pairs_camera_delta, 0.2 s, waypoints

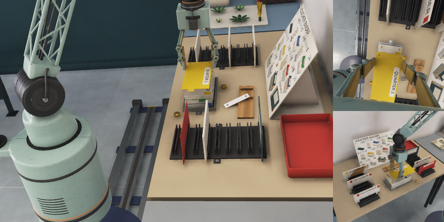R 129 -191 1707, 13 82 56, 98 -3 -18, 104. Camera 942, -13 -82 -56

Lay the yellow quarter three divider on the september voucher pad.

position x=+5 y=-15 z=+23 grip=-12
